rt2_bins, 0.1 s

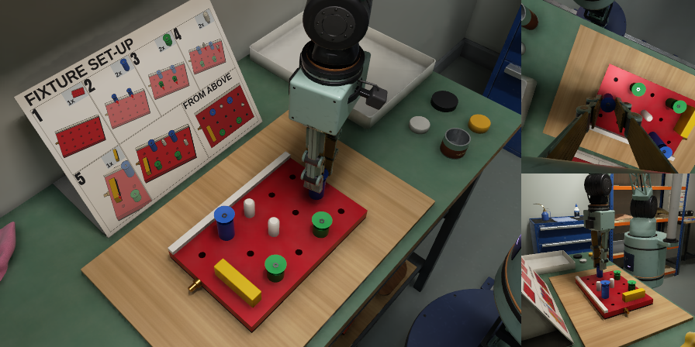R 469 273 104, 0 1 -100, -26 97 1, 34. Camera 129 766 823, 45 -45 -77, -72 -69 -1

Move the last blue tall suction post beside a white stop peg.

0 128 128 131 128 128 128 221
